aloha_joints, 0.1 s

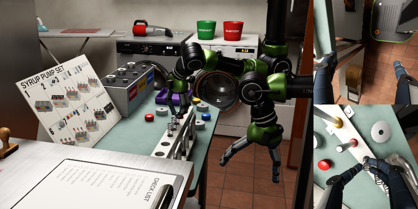R joints -33 -11 118 -36 -89 -119, 394 -92 873, 0 0 -100, -84 55 -1, 13, tips 0 -15 145, 12 14 146, -12 15 147. L joints -4 -53 138 1 -110 3, 130 219 846, 25 0 -97, -97 3 -25, 126, tips 0 75 145, 12 -74 147, -12 -74 147. Torso joints 661. Base. Camera 181 1076 1340, 23 -91 -34, -97 -24 -1
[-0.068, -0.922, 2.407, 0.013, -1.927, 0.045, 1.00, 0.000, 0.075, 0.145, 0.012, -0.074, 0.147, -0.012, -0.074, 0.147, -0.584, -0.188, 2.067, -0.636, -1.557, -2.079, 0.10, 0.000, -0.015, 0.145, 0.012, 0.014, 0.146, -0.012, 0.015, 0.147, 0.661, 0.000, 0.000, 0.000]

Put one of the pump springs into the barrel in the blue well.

[-0.069, -0.922, 2.407, 0.013, -1.927, 0.046, 1.00, 0.000, 0.075, 0.145, 0.012, -0.074, 0.147, -0.012, -0.074, 0.147, -0.584, -0.188, 2.067, -0.636, -1.558, -2.079, 0.00, 0.000, 0.010, 0.131, 0.012, -0.007, 0.137, -0.012, -0.006, 0.137, 0.661, 0.000, 0.000, 0.000]
